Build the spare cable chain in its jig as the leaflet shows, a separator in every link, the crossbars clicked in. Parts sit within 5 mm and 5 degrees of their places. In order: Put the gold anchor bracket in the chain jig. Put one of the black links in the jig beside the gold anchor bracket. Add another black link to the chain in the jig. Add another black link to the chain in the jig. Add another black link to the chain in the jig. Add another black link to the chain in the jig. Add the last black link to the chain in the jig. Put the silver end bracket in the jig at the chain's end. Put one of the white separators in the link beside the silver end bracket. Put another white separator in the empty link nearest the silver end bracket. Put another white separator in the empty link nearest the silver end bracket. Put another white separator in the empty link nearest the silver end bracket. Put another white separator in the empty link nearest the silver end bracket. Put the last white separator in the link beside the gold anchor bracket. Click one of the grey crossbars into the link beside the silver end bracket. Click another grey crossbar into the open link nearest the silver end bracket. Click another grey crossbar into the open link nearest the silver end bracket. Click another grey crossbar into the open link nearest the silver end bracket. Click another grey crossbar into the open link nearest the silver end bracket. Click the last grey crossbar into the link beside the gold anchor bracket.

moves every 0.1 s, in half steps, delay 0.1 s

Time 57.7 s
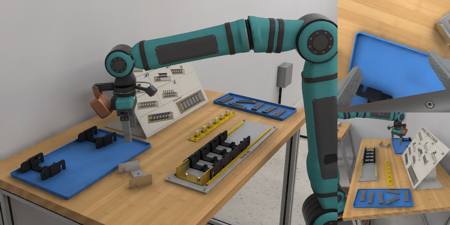C522 R470646569507600500495500400101

R392498569500396498500
R400498581503398497500
R411504587503408497500
R423512591503426499500
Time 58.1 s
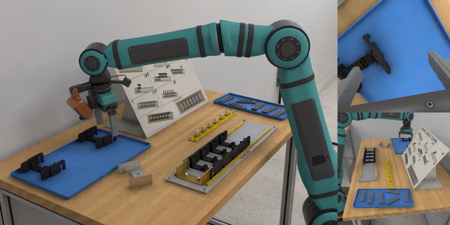C522 R449646581508600506560500420101

R444522571500452500500
R467526547501476501500
R488520520501490502500
hold
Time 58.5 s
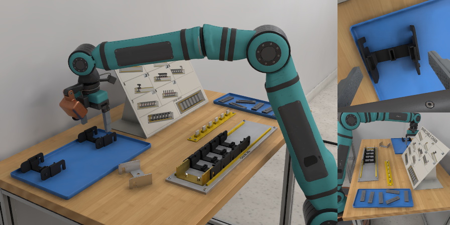C522 R439650593506599508580500440101

hold
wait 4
R504494499
hold
hold
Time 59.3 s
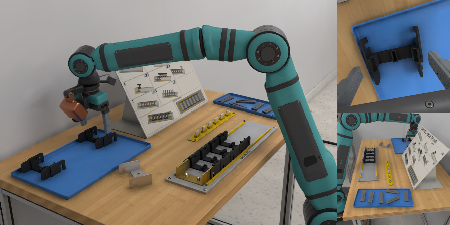C522 R439651593506599508580500440101

hold
hold
R501510502
R501524502
R501540502
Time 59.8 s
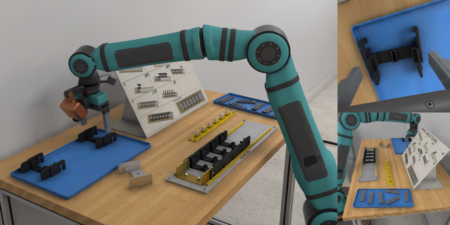C522 R439651593506599508580500440101

R503542500
R503532500
R503516500500500500482
R502506499
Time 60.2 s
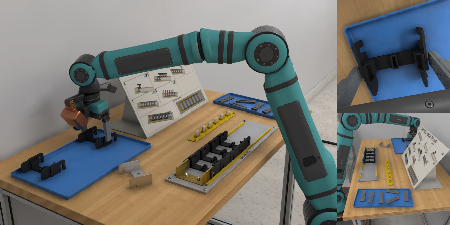C522 R439658594506599508580500440101

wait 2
R502496499
R503486500
R503470500
R504448499
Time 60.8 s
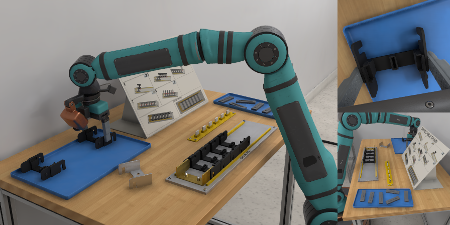C522 R439658593506599508580500440093

R508434494500502500500
R531434472500514500500
R557444445500528500500
R586464425500554500500
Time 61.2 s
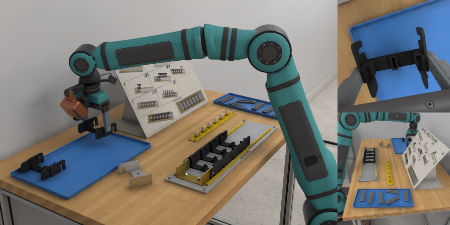C522 R441648591506599508578500437093

R604478419500576500500
R619492427500594500500
R626496436498602499500
R631496453498604499500
